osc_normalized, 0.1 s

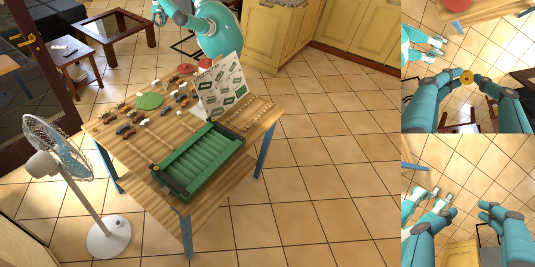R 431 -211 126, 1 1 -100, 61 -79 0, 37, tips 0 -28 146, 12 26 147, -12 27 146. L 429 217 272, -1 1 -100, 88 47 -1, 17, tips 0 17 145, 12 -17 146, -12 -18 146. Base. Camera 235 2093 1122, -4 -67 -74, -100 6 0

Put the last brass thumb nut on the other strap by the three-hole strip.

[0.000, 0.000, 0.000, 0.000, 0.000, 0.000, 0.41, 0.000, 0.000, 0.000, 0.000, 0.000, 0.000, 0.000, 0.000, 0.000, 0.000, 0.000, 0.000, 0.000, 0.000, 0.000, 0.96, 0.000, 0.000, 0.000, 0.000, 0.000, 0.000, 0.000, 0.000, 0.000, 0.037, -0.029, 0.025]
